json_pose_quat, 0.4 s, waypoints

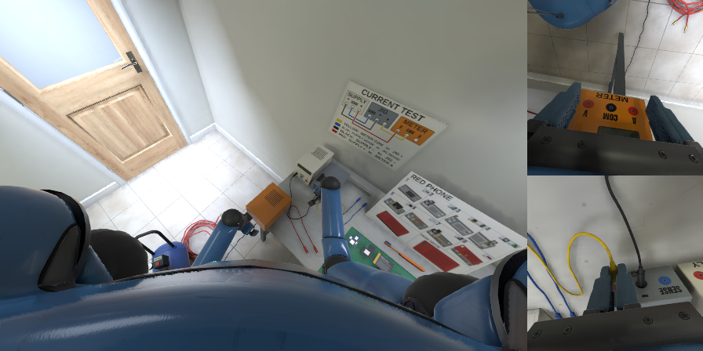R 511 -252 56, 17 -14 -98, 62 79 0, 10. L 330 109 64, 20 -16 -97, 62 78 0, 94. Base. Camera 99 8 906, 52 6 -85, 12 -99 0
{"right": {"position": [0.511, -0.252, 0.056], "rotation": [0.104, 0.324, 0.940, -0.037], "gripper": 0.010}, "left": {"position": [0.330, 0.109, 0.064], "rotation": [0.123, 0.326, 0.936, -0.044], "gripper": 0.094}, "base": [0.000, 0.000, 0.000]}

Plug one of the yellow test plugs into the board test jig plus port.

{"right": {"position": [0.514, -0.254, 0.045], "rotation": [0.104, 0.326, 0.939, -0.035], "gripper": 0.000}, "left": {"position": [0.329, 0.109, 0.064]}, "base": [0.000, 0.000, -0.001]}
